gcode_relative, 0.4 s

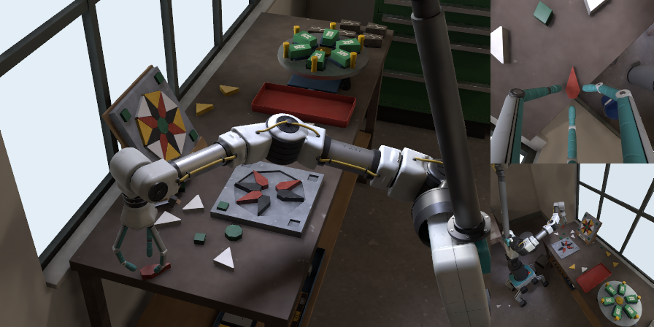R 807 -32 841, 0 0 -100, -2 100 0, 50, tips 0 -31 199, 27 16 200, -28 16 199. Base. Camera 425 1000 1974, 10 -78 -61, -99 -12 -1

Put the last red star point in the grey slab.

G91 G1 X0.3 Y0.1 Z-2.2 A0.0 B0.0 C0.0 S50.2
